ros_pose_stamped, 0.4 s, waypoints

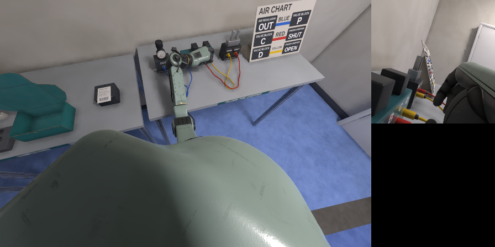R 742 334 934, 65 -9 -75, 59 -57 57, 14, tips 22 33 129, 23 80 131, 8 53 89, -13 48 80. Base. Camera 81 36 1468, 36 25 -90, 57 -82 0
pose: {position: {x: 0.7425, y: 0.3343, z: 0.9342}, orientation: {x: 0.839, y: 0.417, z: 0.290, w: 0.197}}
gripper: {position: 0.0145}
thumb: {thumb_x: 0.0222, thumb_y: 0.0326, thumb_z: 0.1289}
index: {index_x: 0.0229, index_y: 0.0798, index_z: 0.1309}
middle: {middle_x: 0.0076, middle_y: 0.0526, middle_z: 0.0892}
ring: {ring_x: -0.0134, ring_y: 0.0481, ring_z: 0.0796}
base: {forward: 0.0000, left: 0.0000, turn_left: 0.000}

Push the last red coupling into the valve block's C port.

pose: {position: {x: 0.7148, y: 0.2848, z: 1.0155}, orientation: {x: 0.839, y: 0.414, z: 0.289, w: 0.201}}
gripper: {position: 0.0150}
thumb: {thumb_x: 0.0223, thumb_y: 0.0322, thumb_z: 0.1290}
index: {index_x: 0.0225, index_y: 0.0801, index_z: 0.1310}
middle: {middle_x: 0.0074, middle_y: 0.0527, middle_z: 0.0887}
ring: {ring_x: -0.0134, ring_y: 0.0479, ring_z: 0.0793}
